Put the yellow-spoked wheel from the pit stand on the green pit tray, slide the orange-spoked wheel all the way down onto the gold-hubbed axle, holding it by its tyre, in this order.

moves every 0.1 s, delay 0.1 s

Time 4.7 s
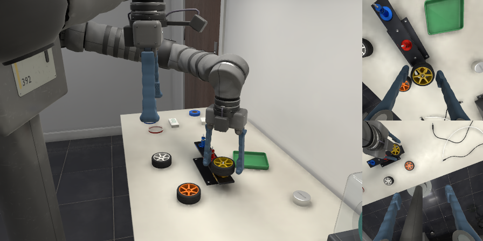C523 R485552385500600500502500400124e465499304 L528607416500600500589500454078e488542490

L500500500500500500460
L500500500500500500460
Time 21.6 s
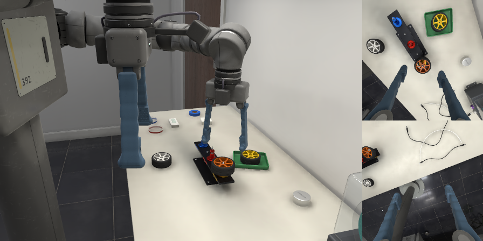C523 R483552346500600500502500400124e436502278 L528588416500600500589499455088e490527491

L499492500
hold
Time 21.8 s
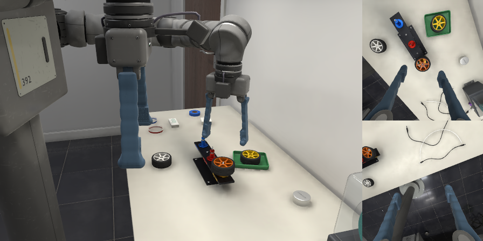C523 R483552346500600500502500400124e436502278 L528585416500600500589500455088e490525491

hold
L500500500
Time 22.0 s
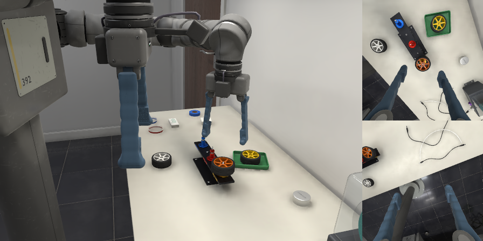C523 R483552346500600500502500400124e436502278 L528585416500600500589500455088e490524491

hold
hold
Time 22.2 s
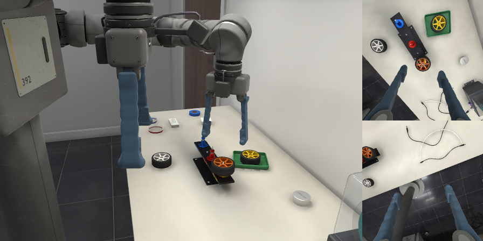C523 R483552346500600500502500400124e436502278 L528585416500600500589500455088e490524491

hold
hold
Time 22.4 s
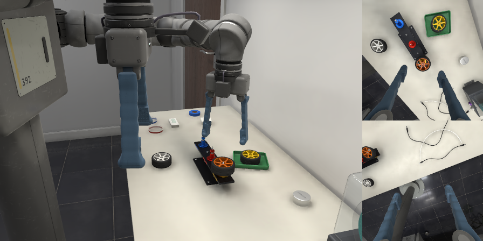C523 R483552346500600500502500400124e436502278 L528585416500600500589500455088e490524491

hold
hold
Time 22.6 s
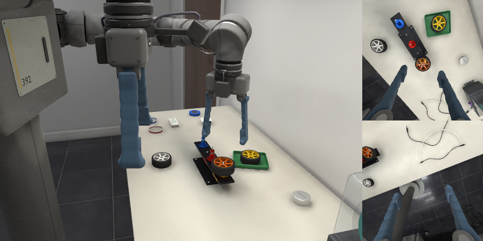C523 R483552346500600500502500400124e436502278 L528585416500600500589500455088e490524491

done
